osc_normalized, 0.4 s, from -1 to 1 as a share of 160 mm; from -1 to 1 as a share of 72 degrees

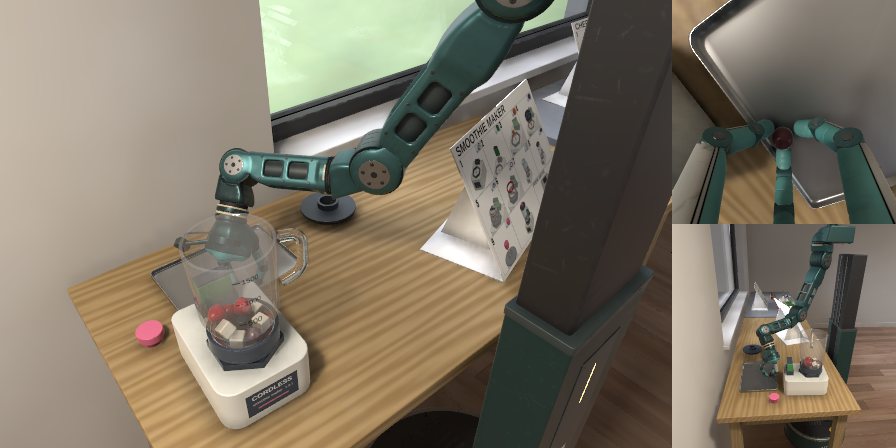R 401 296 19, 0 0 -100, 50 -87 0, 27, tips 0 -22 153, 19 11 152, -19 11 153. Base. Camera -329 646 742, 62 -51 -59, -65 -76 -2

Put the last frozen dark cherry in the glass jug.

[0.000, 0.002, -0.006, 0.000, 0.000, 0.000, 0.94, 0.000, 0.031, -0.011, -0.033, -0.022, -0.016, 0.033, -0.021, -0.016, 0.000, 0.000, 0.000]
